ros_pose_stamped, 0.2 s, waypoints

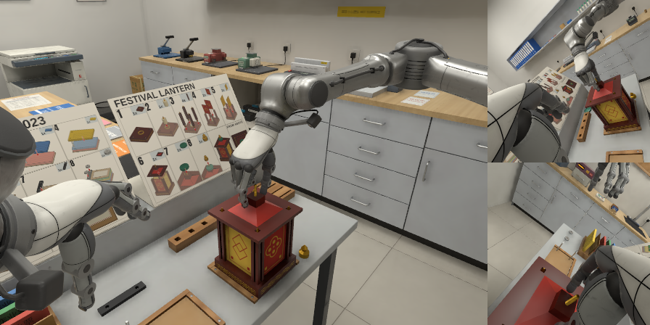R 585 23 206, 0 0 -100, 0 100 0, 29, tips 13 19 134, 16 81 135, 7 47 76, -11 43 68. L 522 352 304, 17 -29 -94, -48 81 -34, 104, tips 9 10 133, 25 -112 135, 6 -113 135, -11 -113 131. Base. Camera 187 463 584, 63 -64 -45, -72 -69 -2
right_pose: {position: {x: 0.5852, y: 0.0231, z: 0.2056}, orientation: {x: -0.002, y: 1.000, z: 0.001, w: 0.000}}
right_gripper: {position: 0.0287}
right_thumb: {thumb_x: 0.0134, thumb_y: 0.0193, thumb_z: 0.1340}
right_index: {index_x: 0.0160, index_y: 0.0813, index_z: 0.1354}
right_middle: {middle_x: 0.0070, middle_y: 0.0471, middle_z: 0.0762}
right_ring: {ring_x: -0.0112, ring_y: 0.0434, ring_z: 0.0681}
left_pose: {position: {x: 0.5218, y: 0.3523, z: 0.3038}, orientation: {x: -0.258, y: 0.951, z: -0.166, w: 0.045}}
left_gripper: {position: 0.1037}
left_thumb: {thumb_x: 0.0088, thumb_y: 0.0100, thumb_z: 0.1331}
left_index: {index_x: 0.0249, index_y: -0.1124, index_z: 0.1349}
left_middle: {middle_x: 0.0065, middle_y: -0.1127, middle_z: 0.1353}
left_ring: {ring_x: -0.0114, ring_y: -0.1132, ring_z: 0.1313}
base: {forward: 0.0000, left: 0.0000, turn_left: 0.000}

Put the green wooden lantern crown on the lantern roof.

right_pose: {position: {x: 0.5852, y: 0.0232, z: 0.2058}, orientation: {x: -0.002, y: 1.000, z: 0.001, w: 0.000}}
right_gripper: {position: 0.0285}
right_thumb: {thumb_x: 0.0134, thumb_y: 0.0193, thumb_z: 0.1342}
right_index: {index_x: 0.0160, index_y: 0.0814, index_z: 0.1354}
right_middle: {middle_x: 0.0070, middle_y: 0.0471, middle_z: 0.0802}
right_ring: {ring_x: -0.0112, ring_y: 0.0430, ring_z: 0.0702}
left_pose: {position: {x: 0.5218, y: 0.3524, z: 0.3037}, orientation: {x: -0.258, y: 0.951, z: -0.166, w: 0.045}}
left_thumb: {thumb_x: 0.0088, thumb_y: 0.0099, thumb_z: 0.1331}
left_middle: {middle_x: 0.0065, middle_y: -0.1126, middle_z: 0.1353}
left_ring: {ring_x: -0.0114, ring_y: -0.1131, ring_z: 0.1313}
base: {forward: -0.0001, left: 0.0000, turn_left: 0.000}
